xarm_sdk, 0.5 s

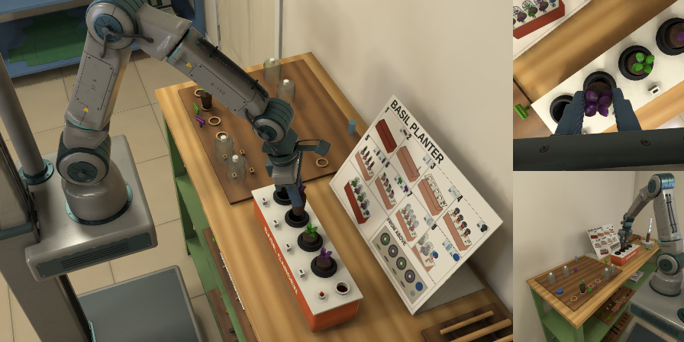R 486 -250 175, 22 -12 -97, -49 -87 0, 32. Base. Camera 113 -1039 1174, 23 65 -73, 94 -35 -1
arm.set_servo_cartesian([486.4, -249.8, 174.6, -179.8, -14.8, -29.2])
arm.set_gripper_position(246)
base.move(0.0, 0.0, 0.0)

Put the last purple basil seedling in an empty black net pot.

arm.set_servo_cartesian([485.4, -248.6, 152.0, -179.9, -14.9, -29.3])
arm.set_gripper_position(224)
